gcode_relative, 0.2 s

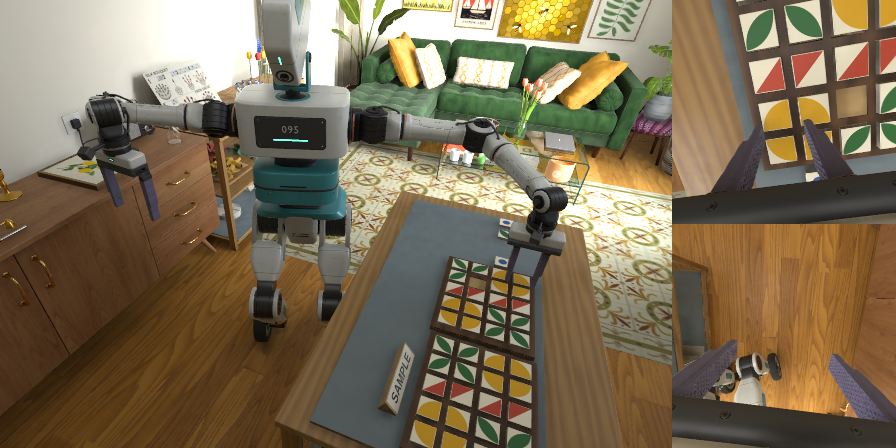R 350 -390 241, 0 0 -100, -42 -91 0, 128. L 363 669 66, 0 1 -100, -35 -94 -1, 55. Base. Camera 1221 170 818, -82 -3 -57, -5 100 2

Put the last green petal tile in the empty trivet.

T2 G91 G1 X-56.7 Y10.4 Z0.2
